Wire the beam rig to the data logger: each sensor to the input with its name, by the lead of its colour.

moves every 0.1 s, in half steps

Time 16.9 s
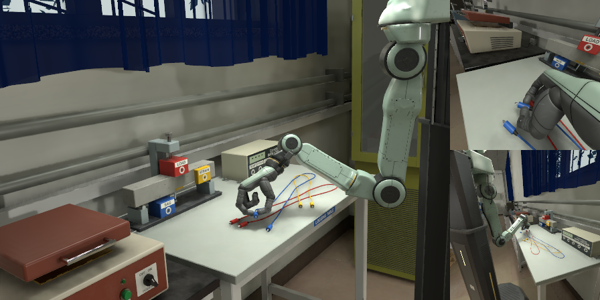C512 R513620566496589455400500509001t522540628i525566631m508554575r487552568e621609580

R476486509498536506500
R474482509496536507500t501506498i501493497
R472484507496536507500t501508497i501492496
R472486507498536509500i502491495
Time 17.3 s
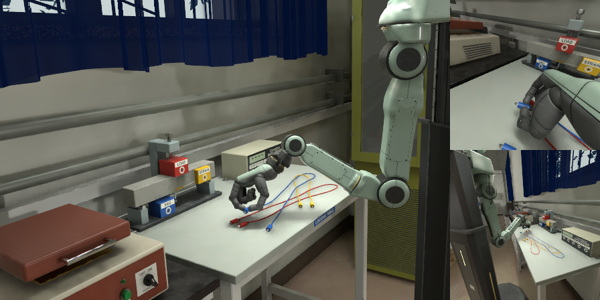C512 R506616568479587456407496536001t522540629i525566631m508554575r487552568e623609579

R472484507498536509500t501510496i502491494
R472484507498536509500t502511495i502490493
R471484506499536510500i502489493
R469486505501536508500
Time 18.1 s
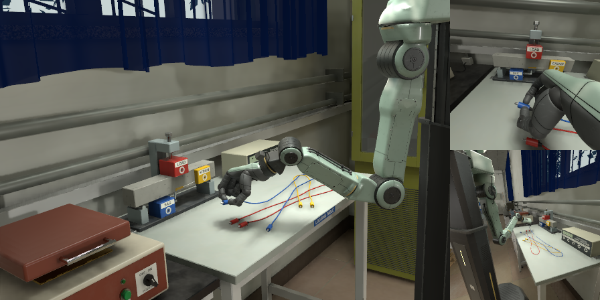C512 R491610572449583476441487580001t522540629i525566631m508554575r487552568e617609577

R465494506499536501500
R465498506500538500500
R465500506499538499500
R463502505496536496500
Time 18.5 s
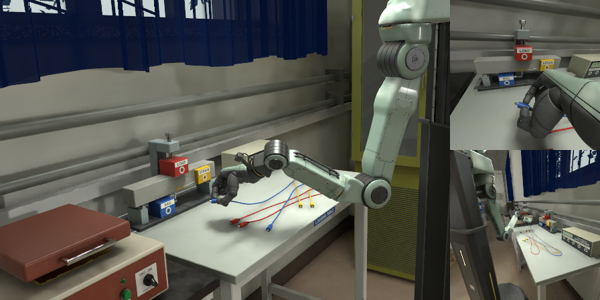C512 R484610574444582489464488592001t522540629i525566631m508554575r487552568e605606573

R464504508494536495500
R464504508493536496500
R464506508491534495500
R465510509490534494500
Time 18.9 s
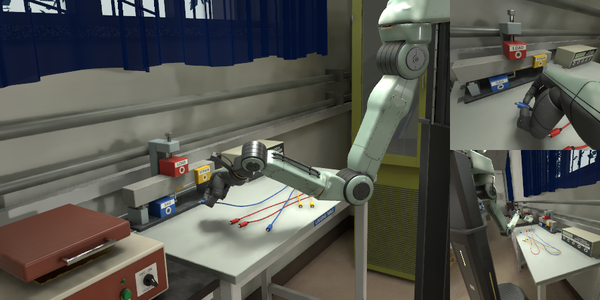C512 R474611576446584500493496600001t522540629i525566631m508554575r487552568e590601568

R465512512488534492500
R464514511487532494500
R465514509484532494500
R467514511483532495500
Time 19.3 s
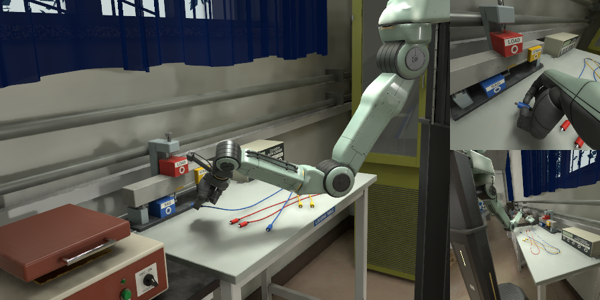C512 R467615579450587504519507598001t522540629i525566631m508554575r487552568e575592565

R467516513483532495500
R466518515481532497500
R466518515480532498500
R467518516482530500500
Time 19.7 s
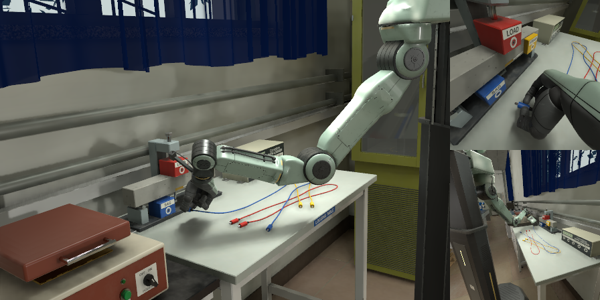C512 R459619582453588504543520588001t522540629i525566631m508554575r487552568e561582566

R467518516483530501500
R469516518483528501500
R471512517485526502500
R480508514490518502500
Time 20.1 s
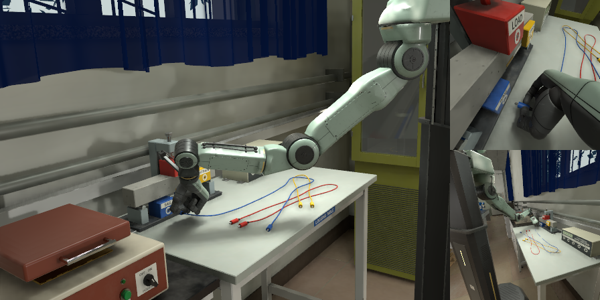C512 R452623586452588504560530574001t522540629i525566631m508554575r487552568e550571568

R488504508496510502500
R496502504t502510496i502491495
R499500501500502500500t501506497i501494496r500500499
Rt501505498i501495497
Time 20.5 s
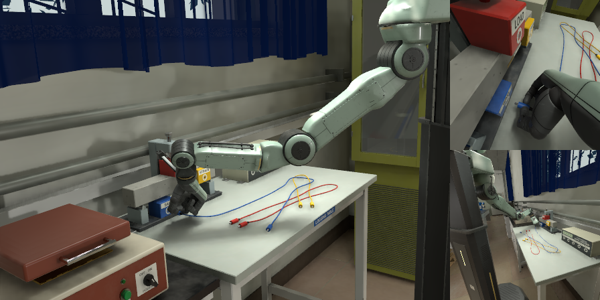C512 R451623587452588505563531571001t522540628i525566631m508554575r487552567e547567569

hold
hold
R495498506
R488498511
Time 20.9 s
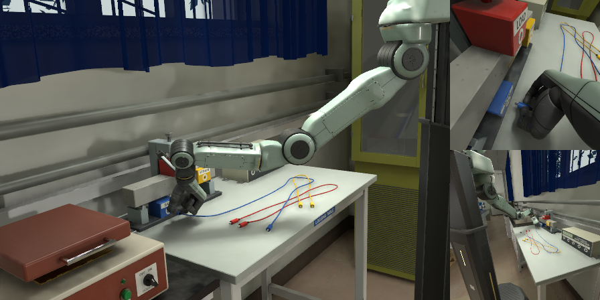C512 R451623587452588505563531572001t522540629i525566631m508554575r487552567e547567569

R484498512
R485498511
R488500508
R492500506
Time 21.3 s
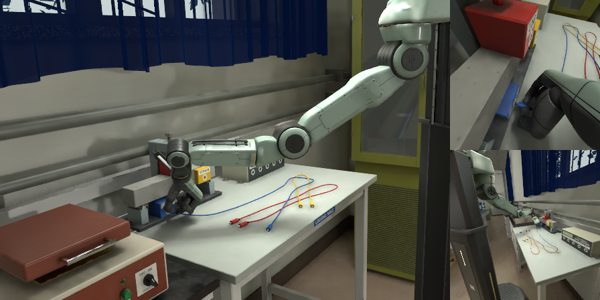C512 R447623590452588504563531572001t522540628i525566631m508554575r487552567e544562570

R495500506
R493500507500500503500t501506498i501494497
Rt502507497i502493496
R496500504500500500500t502508497i502492496r500500501
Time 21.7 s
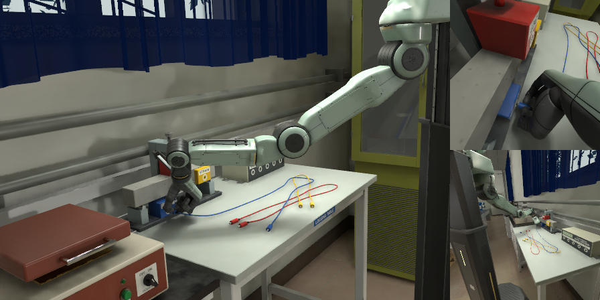C512 R447623590451587504562531572001t521540628i525566631m508554575r487552567e543562570

Rt503509496i502491494
Rt503510496i502490494
Rt503511495i502489493
hold
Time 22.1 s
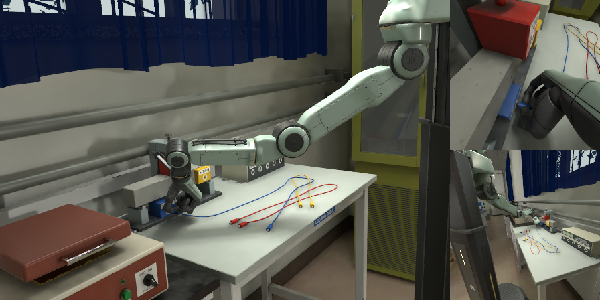C512 R447623590452587504562531572001t521540628i528566631m508554575r487552568e543561571

hold
hold
hold
hold
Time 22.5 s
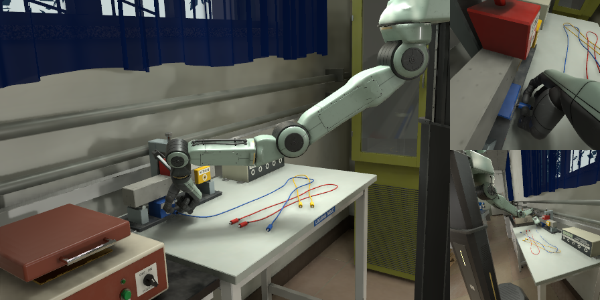C512 R447623590452587504563531572001t521540628i528566631m508554575r487552568e543561571

Rt504514494i499486491m500500501r500499500
Rt505522488i501479485r500499501
R493498505t506526485i502475481r500499500
R489498506t507527484i503474480
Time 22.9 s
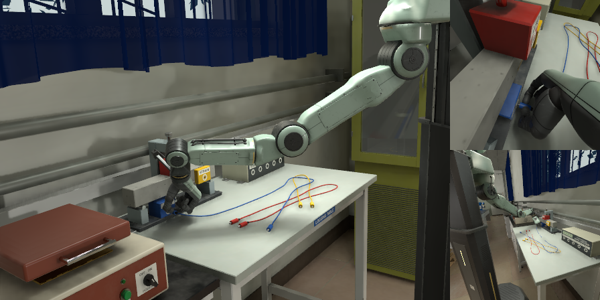C512 R446623590452587504562531572000t520541628i525566632m508554576r487551568e543561571

R489500509r500500499
R487500512t508527484
R487500515m500500499
R487498515
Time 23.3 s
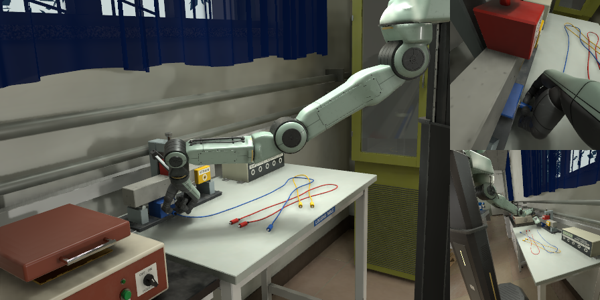C512 R445624591452588504562531572000t520541628i524566632m508554576r487551567e541558571

R487498515t506527484r500501500
hold
hold
hold
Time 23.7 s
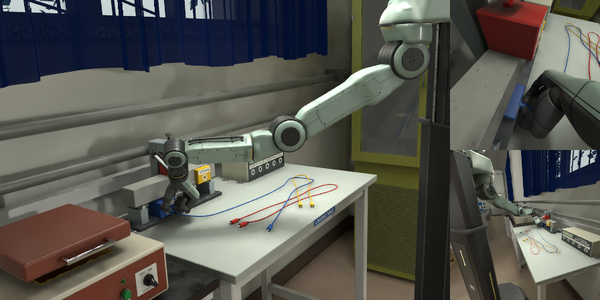C512 R444623591452587504562531572000t521541628i524566632m508554575r487552567e540557571

R497500503
R501500499t504521489i505479486
Rt501507497i501492496
R499500501t500499500i500501500
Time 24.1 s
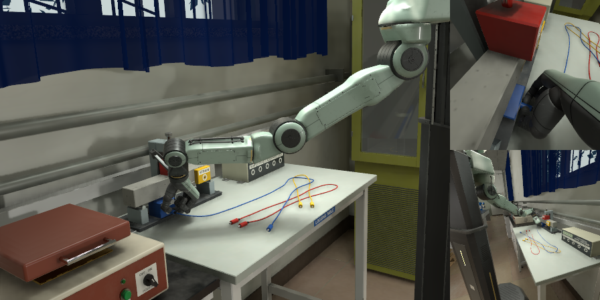C512 R445623591451587505562531572000t521541629i524566632m508554575r487552567e541558571

hold
R499502499t500499500i500501500
R500502497t500499500i500501500
R504500496500498500500t500496500i499503500
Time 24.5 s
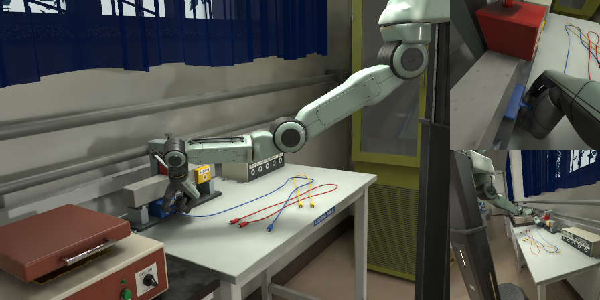C512 R445623591451587504562531572002t521540628i524568632m508554575r487552567e541558571

R512494492t501492501i499509499m500499504r500498503
R521488489t501491501i498514498m500499507r500497507
R530476487t501494500i499509499m500500507r500497508
R539470483t501499499m500500507r500498508
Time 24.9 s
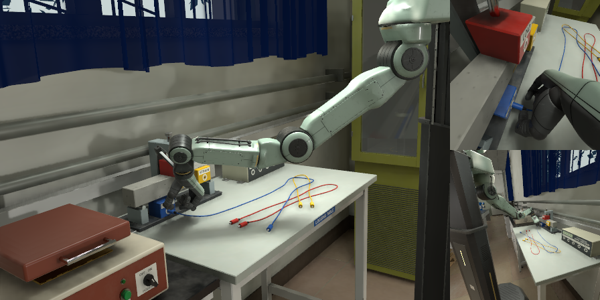C512 R450619588451587504562531572017t521531629i523581631m508553582r487549575e546566570

R534474485t501502500i500499500m500500507r500499506
R523484489m500499506
R511492494
Rt500501500
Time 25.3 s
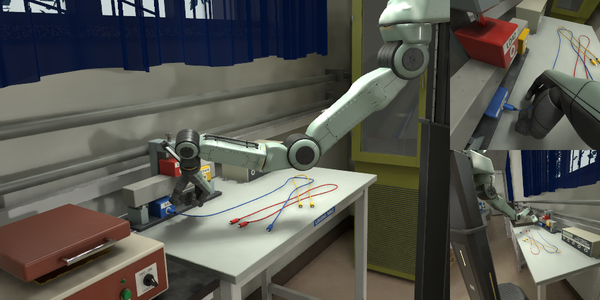C512 R454616586451587504562531572014t522533629i523580631m508552589r487548579e550571569

hold
hold
hold
R504498498501496499500
R507498495501492499500
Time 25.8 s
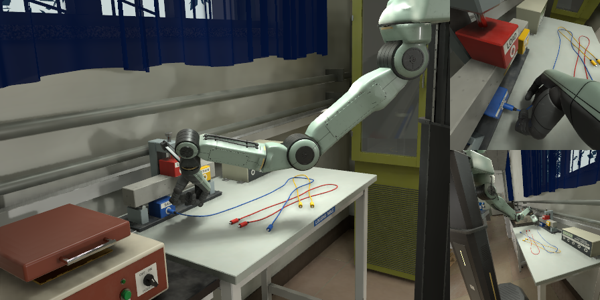C512 R455616586452588504561530573013t522534629i523580631m508552589r487548579e550572569

R512496492504484498500
R519494490508476499500
R525492487511472499500
R528492487514468499500
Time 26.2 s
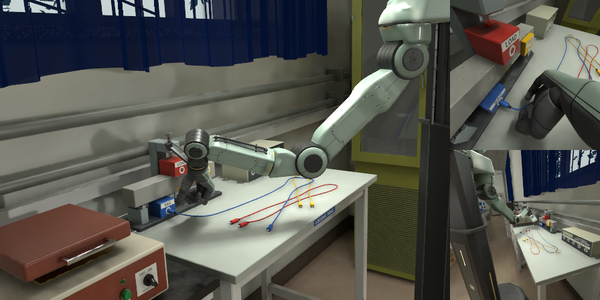C512 R459614584452588501548526584013t522534629i523580631m508552589r487548579e557579568

R528492487517468499500
R531492490517468499500
R533490489517468502500
R532492491516470503500
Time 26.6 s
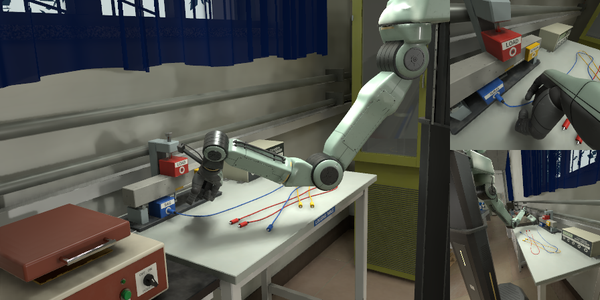C512 R466612581452588500525514596013t522534629i523580631m508552589r487548579e568588567

R532492491514470505500
R534494492516468506500
R535494494516468506500
R535494494515468508500
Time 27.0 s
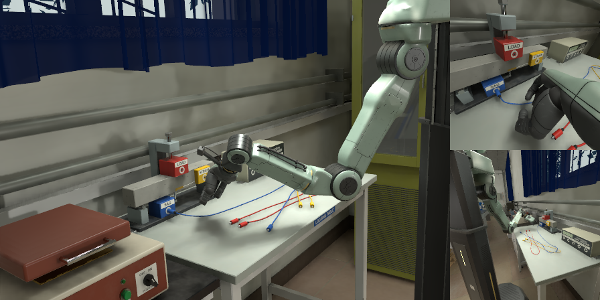C512 R472611580450586498503504600013t522534629i523580631m508552589r487548579e582597568

R534496495512468508500
R535498496512468508500
R537498495512468508500
R537498495509468508500
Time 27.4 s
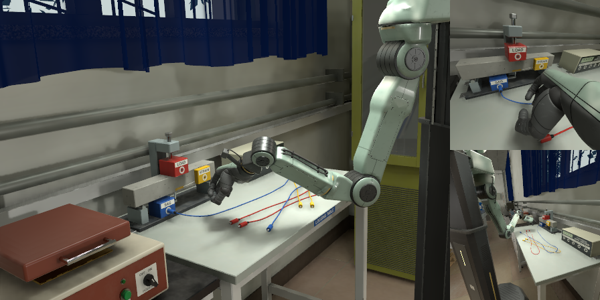C512 R481609578446584493475492597013t522534629i523580631m508552589r487548579e598604571

R537498498507466507500
R538500499506464505500
R540502500503464505500
R538502499502466504500
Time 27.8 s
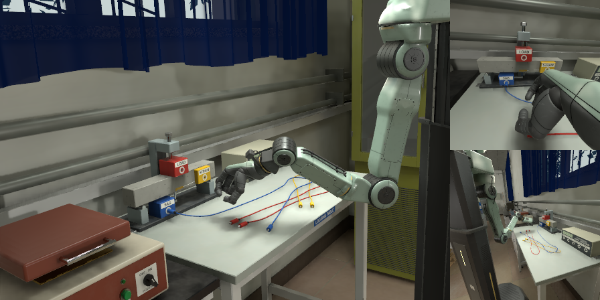C512 R489609577446582482450486586013t522534629i523580631m508552589r487548579e614608576

R538504499501466501500
R540506498501464499500
R541506499501464499500
R540508500500466497500
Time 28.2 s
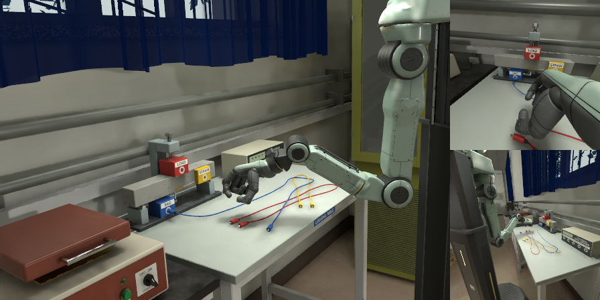C512 R499610576453582469429485569013t522534629i523580631m508552589r487548579e626609579

R538510499501466493500
R537512498502464491500
R537514498501464490500
R538512499501466490500
